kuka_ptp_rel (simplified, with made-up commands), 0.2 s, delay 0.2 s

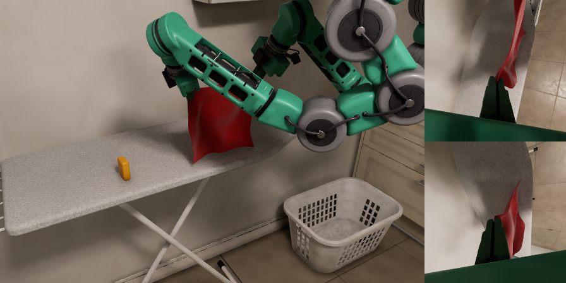R joints -56 -5 41 99 97 146 86, 348 115 1097, 51 7 -86, -85 24 -48, 2. L joints 31 -41 87 76 103 -151 120, 401 309 1097, 32 -49 -81, -84 24 -48, 2. Torso joints 351. Base. Camera -310 908 1453, 64 -61 -47, -69 -72 0

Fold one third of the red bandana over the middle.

R: PTP_REL {A1 3.63, A2 1.89, A3 -3.83, A4 -0.34, A5 6.12, A6 -5.26, A7 2.30}
R: GRIP(0.0)
L: PTP_REL {A1 -2.78, A2 5.95, A3 -4.88, A4 -2.72, A5 -5.59, A6 5.41, A7 -3.12}
L: GRIP(0.0)
